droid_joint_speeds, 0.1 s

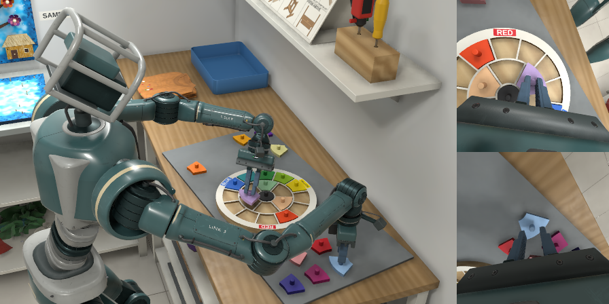R joints 63 42 -53 62 -115 95 53, 566 -379 58, 0 1 -100, -66 -75 -1, 28. L joints 79 1 -86 45 -74 91 -97, 508 -27 73, -37 -25 -89, -64 76 6, 11. Torso joints 370. Base. Camera -363 -1215 1179, 46 70 -55, 84 -55 1

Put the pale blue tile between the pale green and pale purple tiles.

[-0.05, -0.05, -0.02, -0.11, -0.03, -0.11, -0.05, 0.74, -0.07, -0.04, -0.03, -0.10, -0.03, -0.05, -0.08, 1.00, 0.000, 0.000, 0.000, 0.00]
